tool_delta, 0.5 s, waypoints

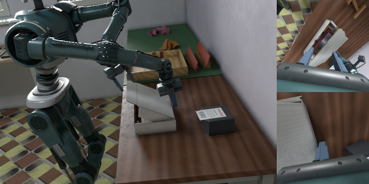R 97 684 1165, 20 98 0, 98 -20 2, 0. L -119 558 1178, 38 92 1, 83 -35 44, 60. Base. Camera 747, -5 46 89, 99 12 0

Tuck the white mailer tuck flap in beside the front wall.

R498493503500500500500 L500498502500500500500 B500500500
